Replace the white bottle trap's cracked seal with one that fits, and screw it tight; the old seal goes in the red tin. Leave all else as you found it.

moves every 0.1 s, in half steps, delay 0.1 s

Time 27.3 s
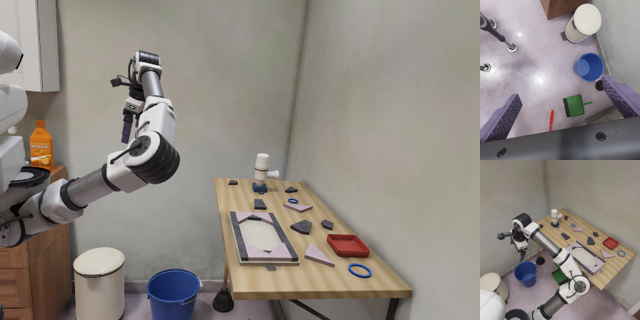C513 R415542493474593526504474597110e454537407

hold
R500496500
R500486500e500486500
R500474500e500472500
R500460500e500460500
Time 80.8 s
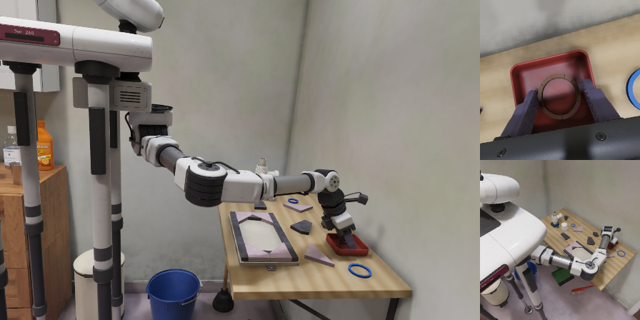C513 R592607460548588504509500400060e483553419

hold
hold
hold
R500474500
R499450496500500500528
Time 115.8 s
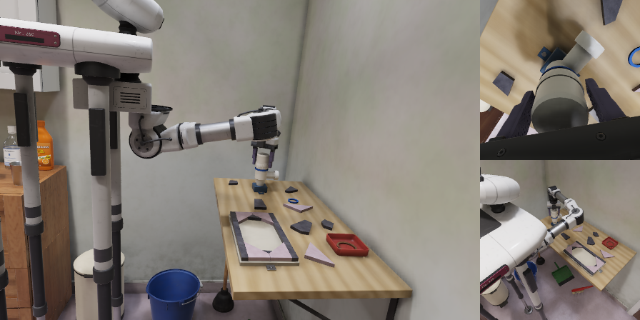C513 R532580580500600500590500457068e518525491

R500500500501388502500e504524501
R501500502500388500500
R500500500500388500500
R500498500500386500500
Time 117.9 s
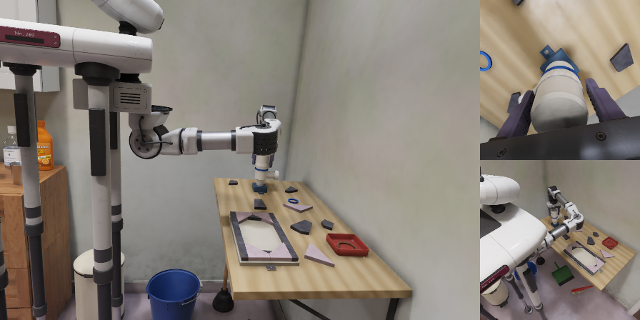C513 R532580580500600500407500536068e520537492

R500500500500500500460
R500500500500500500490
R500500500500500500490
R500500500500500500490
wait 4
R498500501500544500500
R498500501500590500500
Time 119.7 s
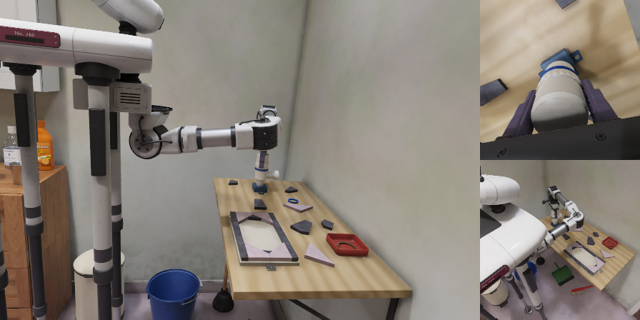C513 R532581580500600500529500596057e520532491

R500502500498614501500
R499502498498612501500
R499502498498612501500
R499502498498614501500
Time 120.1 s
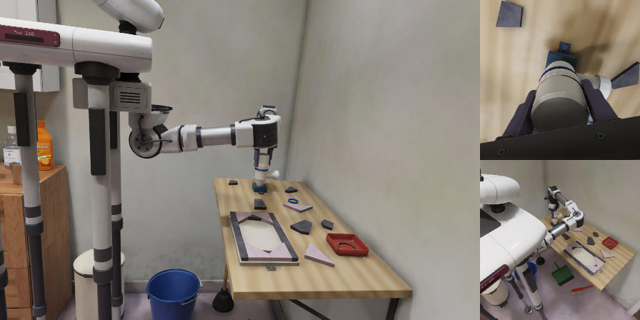C513 R532581580500600501589500546057e519530491

R499502498498614501500
R499502498498612501500
R499502498498612501500
R499502498498614501500
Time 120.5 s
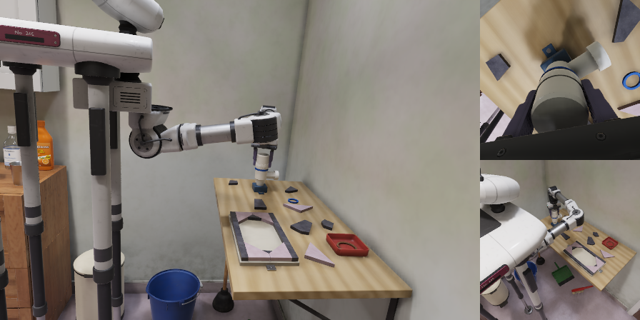C513 R532581580500600501595500468057e519527490

R498502499498614501500
R498502499498612501500
R498502499498612501500
R498502499498612501500
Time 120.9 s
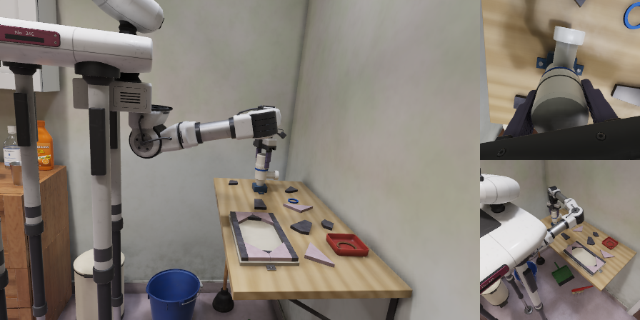C513 R532581580500600501542500409057e518523491

R498502499498614501500e496488501
R498502499498614501500
R498502499498612501500
R498502499498612501500
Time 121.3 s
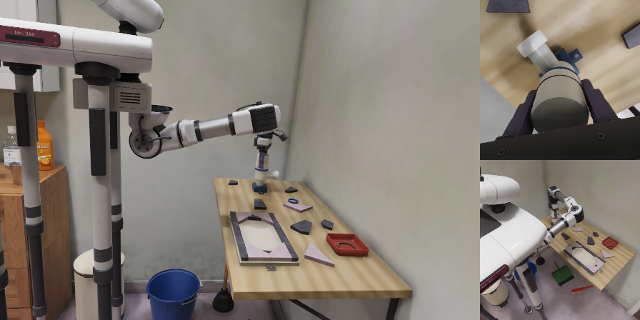C513 R532581580500600500464501407057e517520491

R498504499498612501500
R498504499498606501511
R498504499498568501500
R498502501498528501500
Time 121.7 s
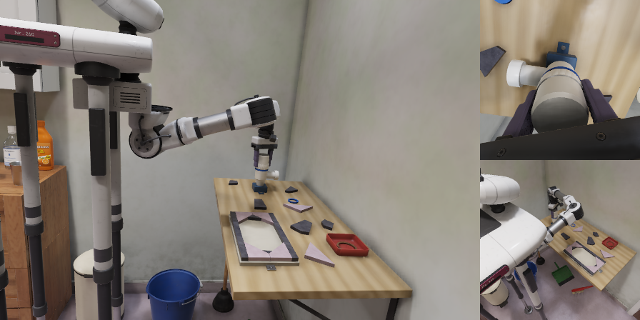C513 R532581580500600500409500459057e515514492

hold
R500502500
hold
R500500500500492500500
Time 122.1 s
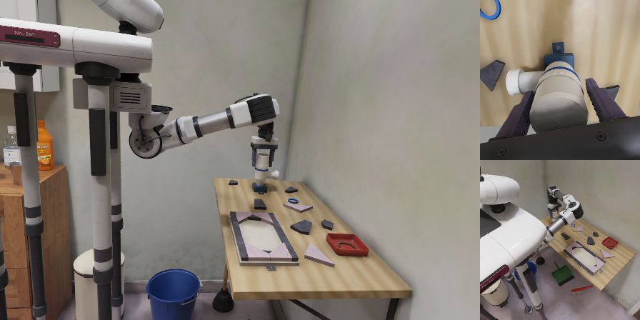C513 R532581580500600500404500471068e515514492

R500498500500456500500
R500500500501416502500
R500500500501394502500
R500500500502388501500
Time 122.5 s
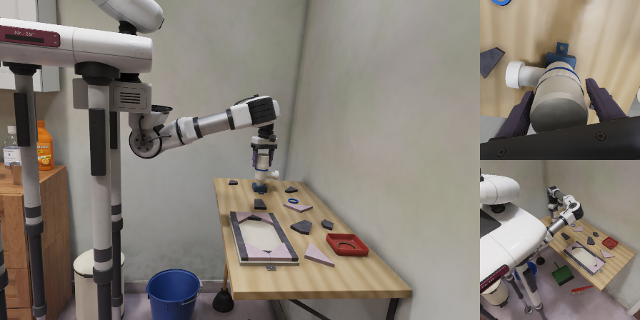C513 R532581580500600500417500444068e516515492

R500500500502388499500
R500500500500388500500
R500500500500388500500
R500500500500390500500
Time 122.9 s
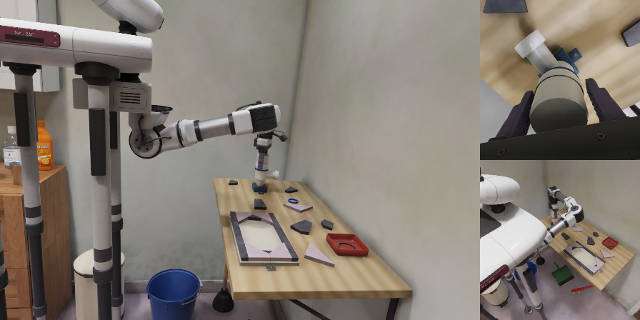C513 R532581580500600500481500402068e517520491

R500500500500390500500
R500498500500388500500
R501500502501388502500
R500500500500390500500
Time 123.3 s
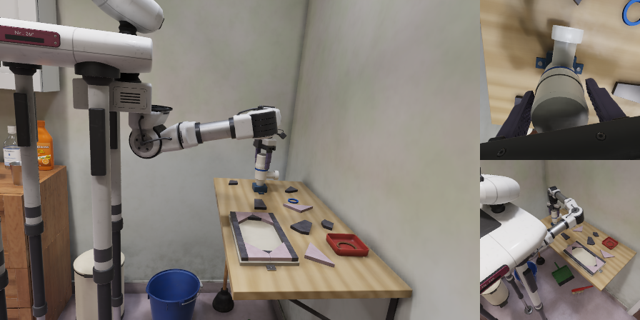C513 R532581580500600500557500418068e518524491

R500500500500390500500
R500500500500388500500e504522501
R500500500501388502500
R500500500501388502500
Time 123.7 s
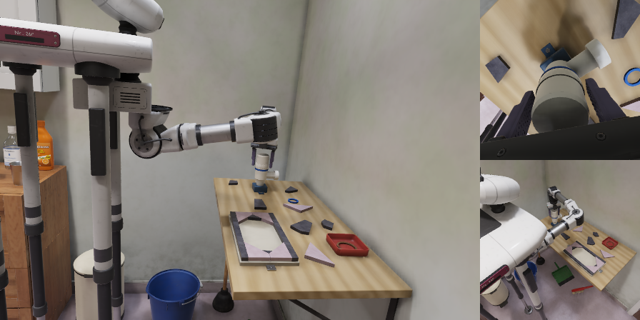C513 R532581580500600500598500483068e519528491

R500500500500390500500
R500500500500390500500
R498500501501388502500
R500500500501388502500
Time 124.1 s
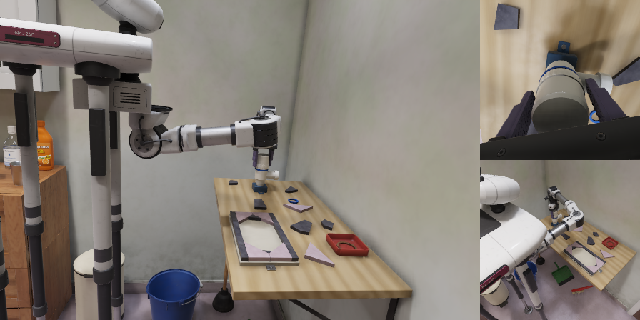C513 R532581580500600500582500558068e520531491

R500500500500390500500
R500500500500396500500
R500500500500432500500
hold
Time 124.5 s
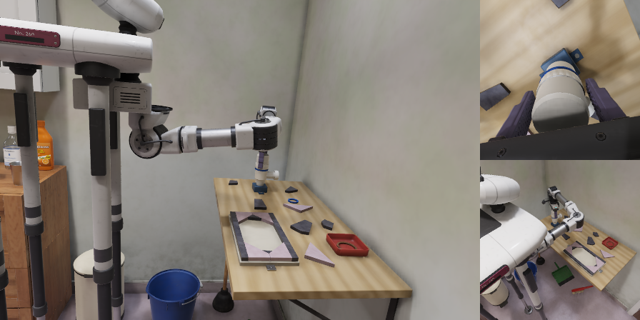C513 R532581580500600500518500598068e520533491

R500500500500496500500
R500500500500500500460
R500500500500500500460
R500500500500500500460
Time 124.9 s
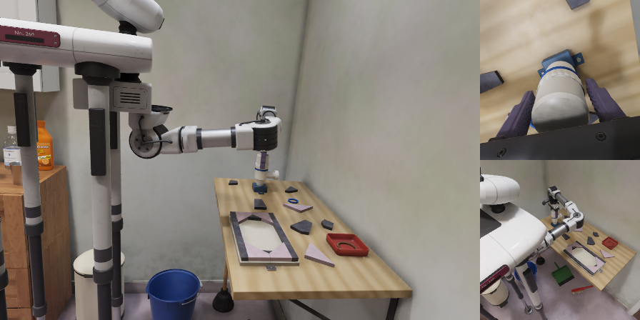C513 R532581580500600500506500600068e520533491

R500500500500500500460
R500500500500502500490
R500500500500502500490
R500500500500500500490
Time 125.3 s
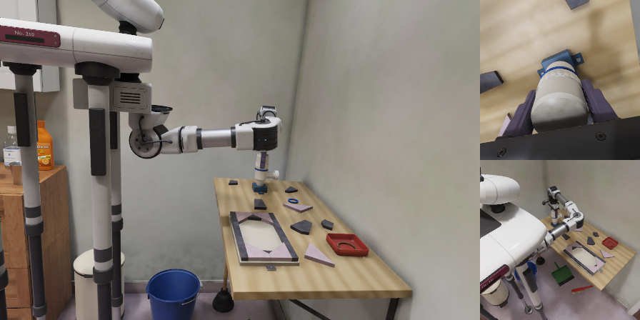C513 R532581580500600500506500600057e520533491

hold
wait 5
R500500500500544500500
R500500500500588500500
R500502500500608500500e499496498
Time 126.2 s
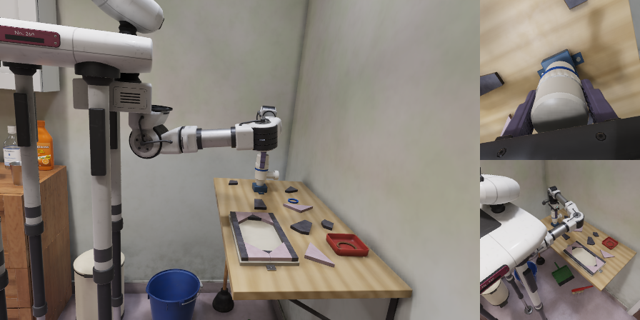C513 R532581580500600500516500599057e520533491

R500502500500608500500
R499502498500610500500
R499502498500610500500
R499502498500610500500
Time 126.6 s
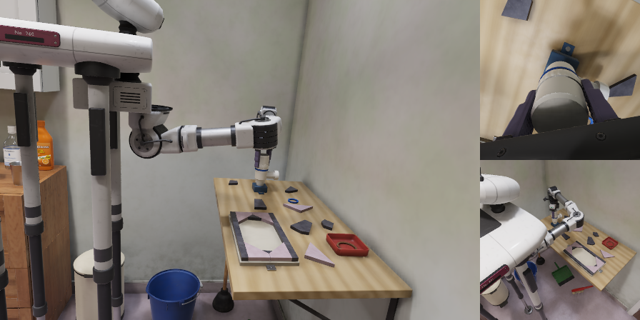C513 R532581580500600500580500559057e520531491

R499502498499610498500
R499502498498610499500
R499502498498610499500
R499502498498610499500
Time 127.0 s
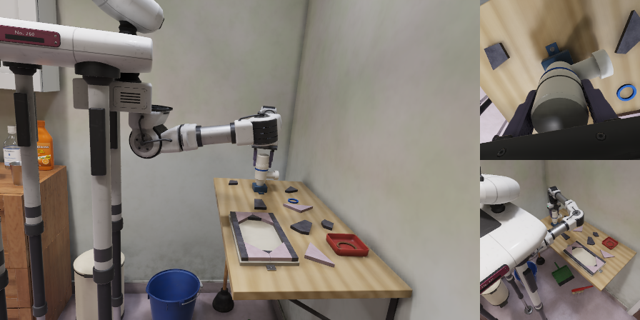C513 R532581580500600501599500485057e519528491

R499502498498610501500
R499502498498610501500
R498502499498612501500
R498502499498612501500
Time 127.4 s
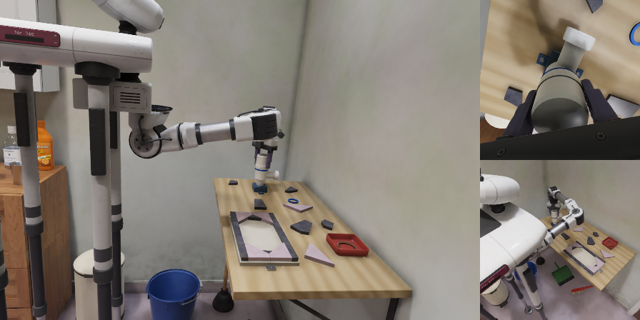C513 R532581580500600501560501420057e518525490

R498502499498610501500e497486503
R498502499498610501500
R498502499498604501500
R498502499498574501500
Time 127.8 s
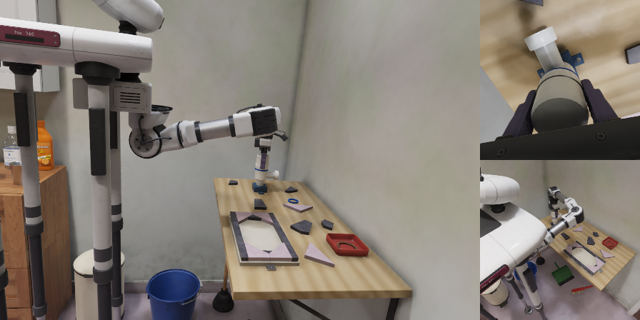C513 R532581580500600501485501401057e518521490

R498502499498540501500
R498502499498522501500
R498502501498520501500
R498502501498520501500
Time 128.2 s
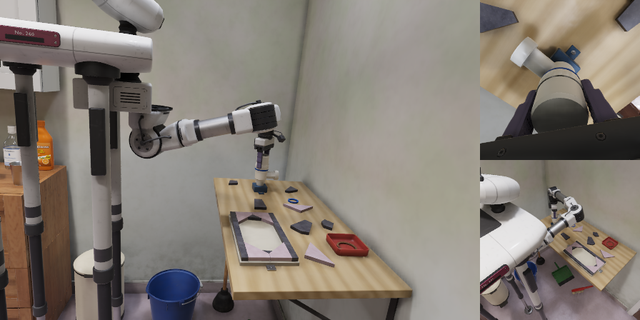C513 R532581580500600501450501414057e517519491

R498502501498518501500
R498502499498518501500
R498502499498520501500
R498502501499522502500
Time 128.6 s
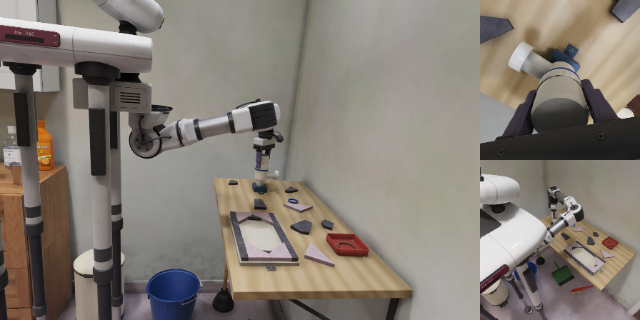C513 R532581580501600501439501421057e517518491

R498502501499522502500
R500502500499518502500
R500500500500500500500
hold
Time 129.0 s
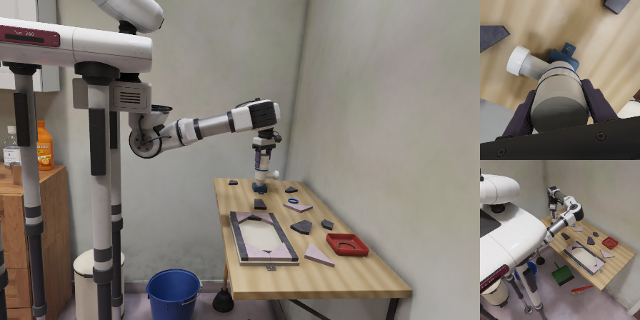C513 R532581580500600500431500427057e516517491

hold
hold
hold
R500500500500496500536
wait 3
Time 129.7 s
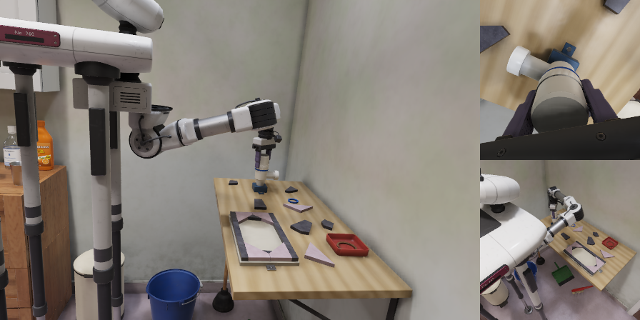C513 R532581580500600500432500427062e516517491

hold
hold
hold
R500482500
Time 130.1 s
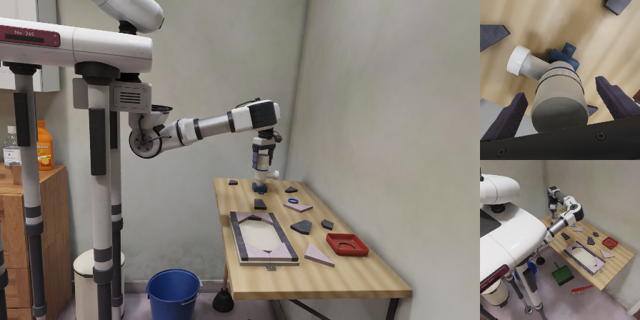C513 R532581580500600500432500426093e516517491

R500458500
R500432500e492476500
R499414498e496488499
R493414492505500494500e496488485
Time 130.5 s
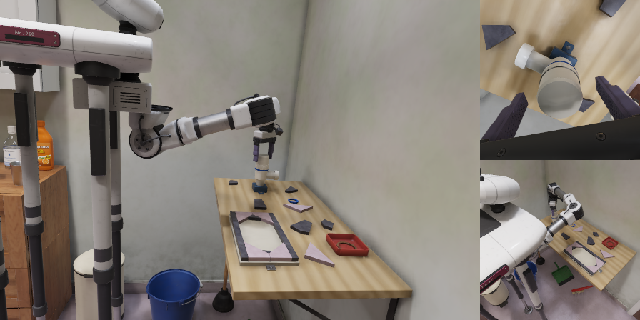C513 R532572580500600500433501426093e515514491

R485428485509500489500e494488464
R478446481516500483500e493492448
R475458478521500477500e492498438
R474466476524500474500e492506429
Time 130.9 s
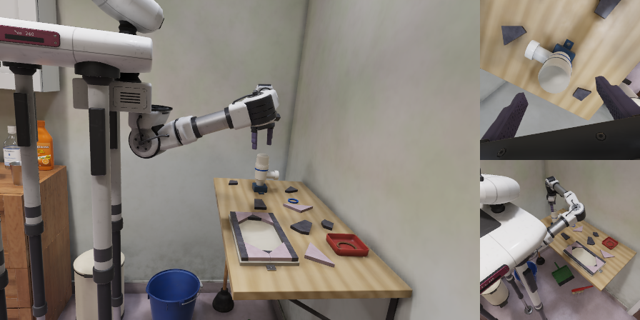C513 R528558577509599509433513427093e514512485

R471468473524500474500e494520429
R469470473522500475500e492520436
R472472477521500477500
R478478481517500480500
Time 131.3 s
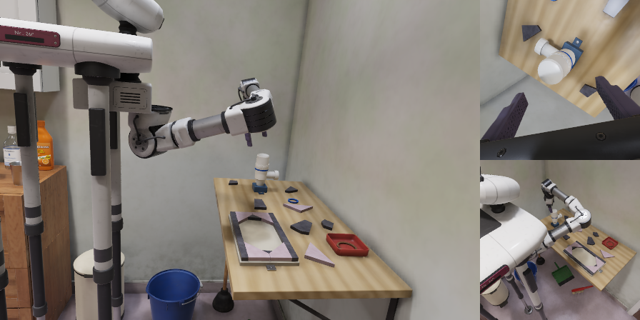C513 R522551572528593524438537431093e513515470

R483482486513500486500
R491490492507500494500
R497496497
R500502500500500500500
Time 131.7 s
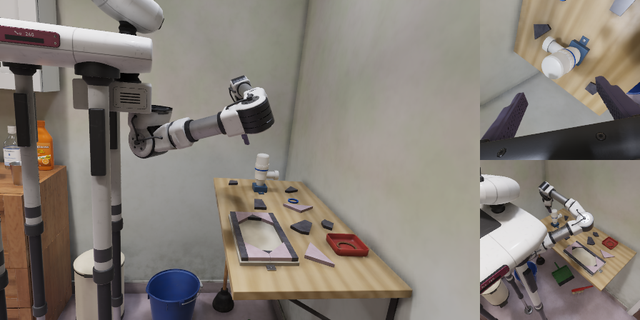C513 R519548569535588532441547434093e510515463

hold
hold
hold
hold
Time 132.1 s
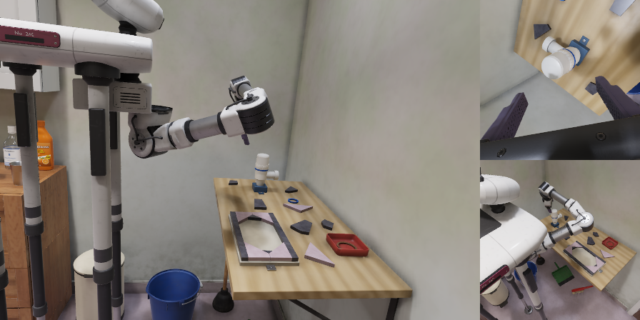C513 R519548569535588532441547434093e510515463

hold
hold
hold
hold
